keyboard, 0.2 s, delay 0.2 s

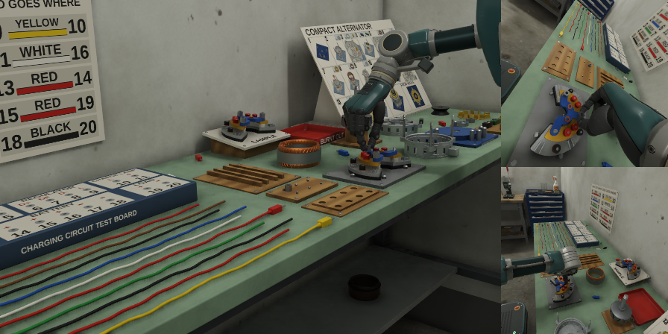R 247 311 1291, 1 100 0, -84 1 -54, 1, tips 14 35 124, 16 58 126, 7 44 66, -9 40 58, -21 40 53. Base. Camera 368, -1 27 96, 100 4 0

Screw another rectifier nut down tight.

> d1 f1 e15 x1 thumb 1 -1 0 middle 0 1 -1 ring -1 2 -1
